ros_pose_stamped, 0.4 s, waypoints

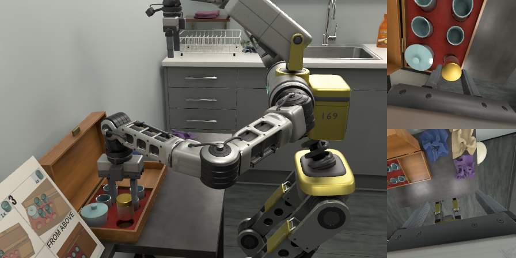R 439 -157 1181, 0 0 -100, 0 -100 0, 110. L 497 342 883, 0 -1 -100, -100 0 0, 45. Base. Camera 178 1212 1452, 13 -91 -38, -99 -13 -3
right_pose: {position: {x: 0.4387, y: -0.1567, z: 1.1805}, orientation: {x: -1.000, y: 0.000, z: 0.000, w: 0.000}}
right_gripper: {position: 0.1100}
left_pose: {position: {x: 0.4973, y: 0.3424, z: 0.8831}, orientation: {x: 0.706, y: -0.708, z: 0.002, w: 0.002}}
left_gripper: {position: 0.0452}
base: {forward: 0.0000, left: 0.0000, turn_left: 0.000}

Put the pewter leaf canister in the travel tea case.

right_pose: {position: {x: 0.4386, y: -0.1567, z: 1.1806}, orientation: {x: -1.000, y: 0.000, z: 0.000, w: 0.000}}
left_pose: {position: {x: 0.5021, y: 0.3443, z: 0.8749}, orientation: {x: 0.707, y: -0.708, z: -0.001, w: -0.001}}
left_gripper: {position: 0.0374}
base: {forward: 0.0001, left: 0.0000, turn_left: 0.000}
